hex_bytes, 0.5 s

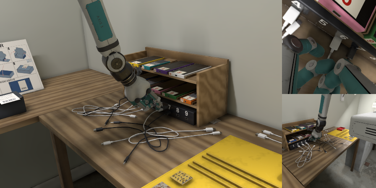R 11 420 993, 48 84 27, 36 9 -93, 25, tips 0 -26 139, -21 7 90, 16 21 147, 10 0 116, 8 -11 115. Base. Camera 459, -2 34 94, 100 7 0

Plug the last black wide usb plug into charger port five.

7F78097EF8367DA814CED8007F580F800800800800800800800800800800800800800800800
